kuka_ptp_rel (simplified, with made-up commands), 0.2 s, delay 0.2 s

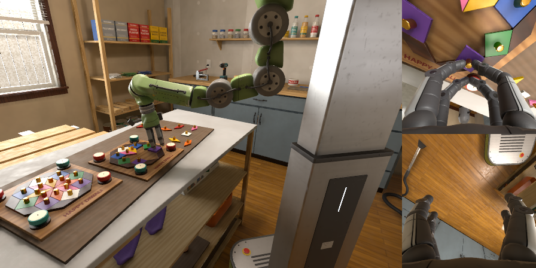R joints 44 -38 82 74 105 165 -29, 315 -425 148, 0 0 -100, 0 100 0, 126, tips 18 -74 147, 18 74 147, -18 74 147, -18 -74 147. L joints 70 -8 67 39 129 142 -125, 235 565 58, 0 -21 -98, 100 -2 0, 8, tips 19 11 147, 18 -13 146, -18 -5 146, -18 6 146. Torso joints 768. Base. Camera -613 558 442, 91 -19 -37, -20 -98 2

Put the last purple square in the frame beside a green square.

L: PTP_REL {A1 0.06, A2 0.30, A3 -1.05, A4 0.30, A5 0.65, A6 -0.89, A7 0.57}
L: GRIP(0.0)
